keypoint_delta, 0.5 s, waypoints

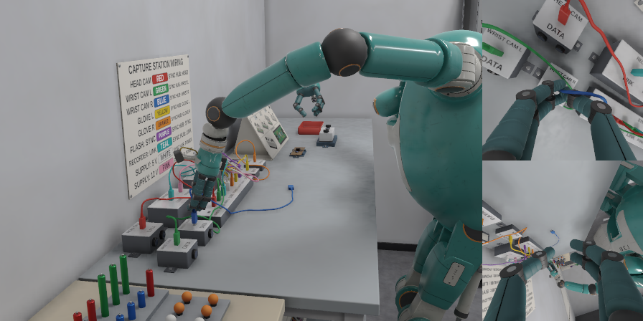R 236 270 1809, -5 67 -74, 93 -24 -29, 23, tips 0 -21 145, 12 19 147, -12 19 147. L -123 386 1150, -31 95 8, -25 -17 95, 0, tips 0 4 144, 12 -3 146, -12 0 145. Base. Camera 1275, -1 24 97, 100 3 0

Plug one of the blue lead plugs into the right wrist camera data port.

R498500500507499498499501501t500501499i500500500m500500500 L500500500497498511503502489t500511501i500489501m500486502 B500500500
